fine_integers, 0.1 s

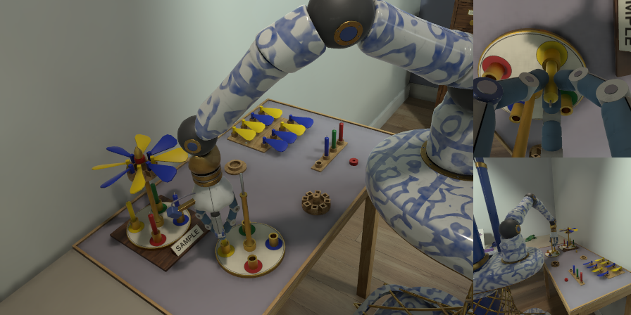R 382 394 77, -3 -4 -100, 78 -62 0, 6, tips 0 -12 146, 9 5 146, -9 5 146. Base. Camera -174 790 761, 62 -52 -59, -69 -71 -10
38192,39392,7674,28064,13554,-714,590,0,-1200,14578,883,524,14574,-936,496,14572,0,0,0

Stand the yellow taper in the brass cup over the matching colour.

38073,39329,7453,28059,13506,-771,0,0,-117,13997,-501,-364,13653,468,-304,13725,-9,9,1
